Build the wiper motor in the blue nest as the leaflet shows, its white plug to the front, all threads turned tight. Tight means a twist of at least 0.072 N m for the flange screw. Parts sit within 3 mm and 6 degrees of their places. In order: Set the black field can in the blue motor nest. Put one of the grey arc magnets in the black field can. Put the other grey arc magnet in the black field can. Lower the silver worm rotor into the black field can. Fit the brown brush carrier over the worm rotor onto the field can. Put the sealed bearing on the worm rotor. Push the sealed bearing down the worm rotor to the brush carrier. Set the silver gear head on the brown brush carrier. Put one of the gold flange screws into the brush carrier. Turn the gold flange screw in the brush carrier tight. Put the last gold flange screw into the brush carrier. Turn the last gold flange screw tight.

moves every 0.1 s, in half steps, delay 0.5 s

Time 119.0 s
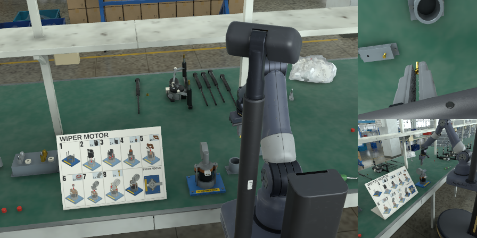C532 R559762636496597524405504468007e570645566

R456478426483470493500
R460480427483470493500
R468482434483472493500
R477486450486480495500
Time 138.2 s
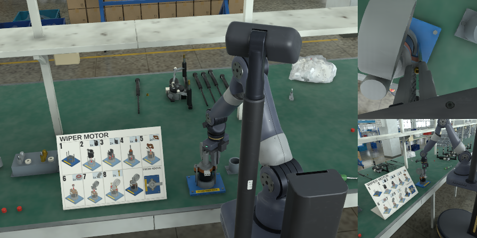C532 R531773598500600500572500570007e553644558

R503498500500388500500
R503500500500390500500
R501500499500390500500
R501500499500388500500
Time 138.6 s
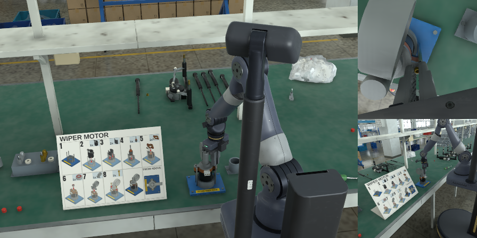C532 R531773599501600500569500572009e553644558

R501498499500388500500
R501498499500388500500
R501498499500388500500
R501500499500388500500
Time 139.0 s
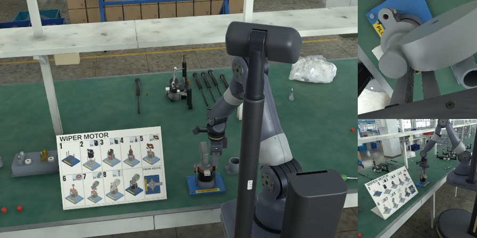C532 R531772599500600500494500600014e553644558

R503500500501388499500
R503500500501388499500
R501498499500390500500
R501498499500388500500
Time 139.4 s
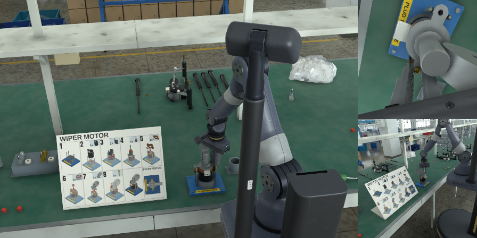C532 R531772598500600500422500562014e553644557

R501498499500388500500
R501500499500388500500
R501500499500388500500
R501498499500388500500
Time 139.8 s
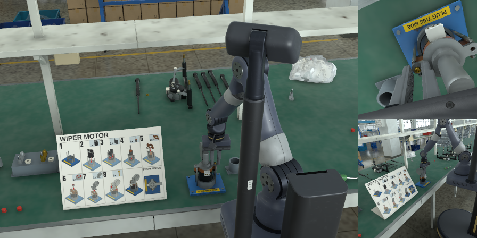C532 R531773599500600500401500484014e553644558

R501498499501388499500
R503498500501386499500
R501500499500388500500
R501500499500390500500
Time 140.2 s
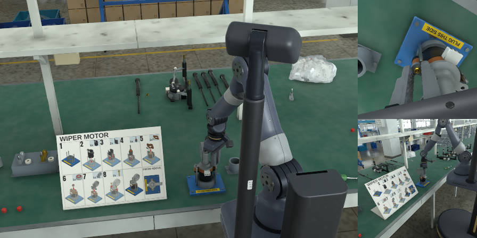C532 R531773598500600500446500416014e553644558

R503500500500390500500
R503498500500404500485
R500498500500480500500
R500498500500564500500
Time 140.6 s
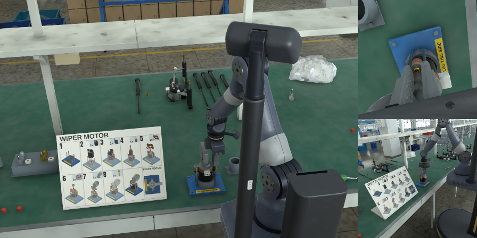C532 R531772598500600500527500404014e553644557

R501500499500606500500
R501498499500612500500
R501498499500612500500
R501498499501612501500
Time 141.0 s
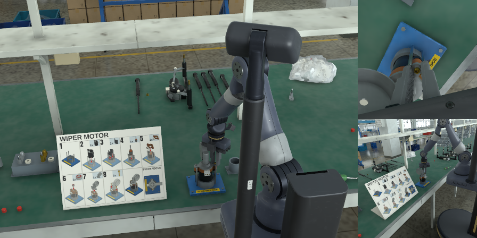C532 R531773599500600499583500444009e553644558

R501498499501612501500
R500498500500614500500
R500498500499612501500
R501498499500612503500
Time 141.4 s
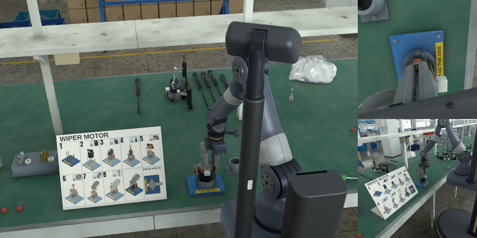C532 R531773599500600499522499403008e553644558

R501498499501612501500
R501498499500610500500
R501498499499612501500
R501498499499612501500
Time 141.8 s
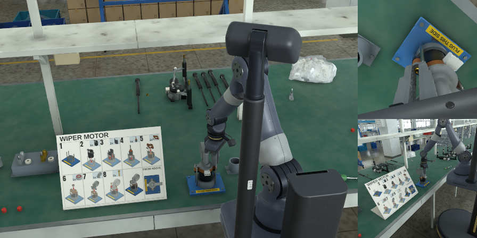C532 R531772599500600500442500419008e553644558

R501498499500612500500
R501498499501612501500
R501498499501612501500
R501498499500612500500
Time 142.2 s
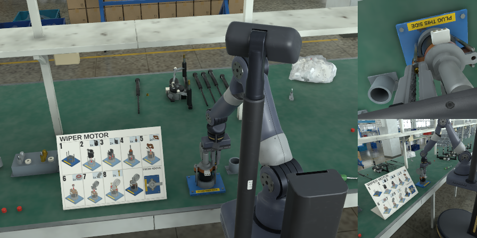C532 R531773598500600500401500488008e553644557

R501498499499612501500
R501498499499610501500
R503498500500612500500
R501498499500614500500
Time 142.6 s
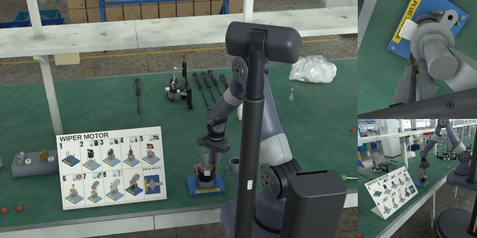C532 R531773598500600500425500566008e553644558

R501498499500612500500
R501498499501604501500
R501498499500566500500
R501498499500522500500
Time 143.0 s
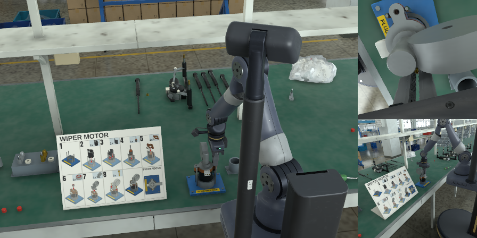C532 R531773598500600500498500600008e553644558

hold
hold
hold
hold
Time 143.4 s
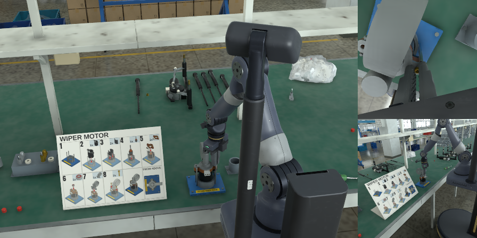C532 R531773598500600500569500572008e553644558

hold
R501496499
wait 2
R501496499500454500510
R501496499500408500507
R501498499500390500500
R503500500500388500500
R503500500500388500500
R501498499500388500500
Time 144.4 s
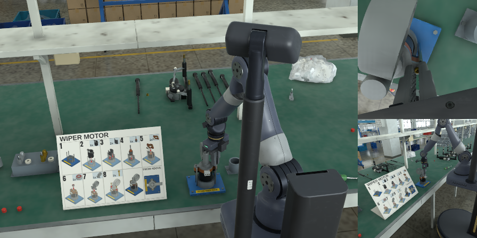C532 R531773598500600500572500570008e553644558

R501498499500388500500
R501500499500388500500
R501500499500388500500
R501500499500388500500
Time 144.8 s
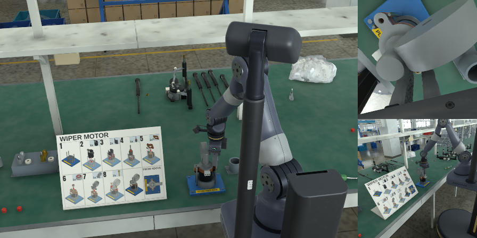C532 R531772598500600500505500600015e553644557

R501498499500388500500
R503498500500390500500
R503498500500388500500
R501500499500388500500
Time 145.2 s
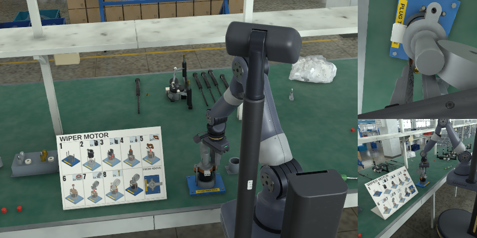C532 R531772598500600500429500571015e553644557

R501500499500388500500
R501498499500388500500
R501498499501390499500
R501498499501390499500
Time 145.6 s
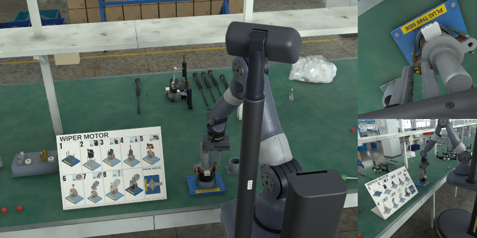C532 R531772598500600500400500494015e553644557

R501500499500388500500
R501500501500386500500
R503500500500388500500
R501498499500390500500
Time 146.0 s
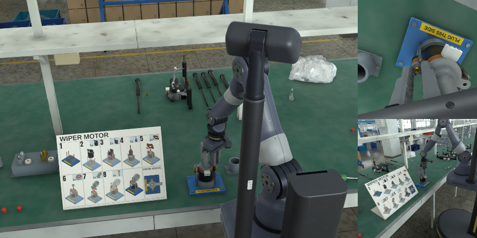C532 R531772598500600499438499422015e553644558

R501498499500388500500
R501498499500404500485
R501498499500482500500
R501498499500564500500
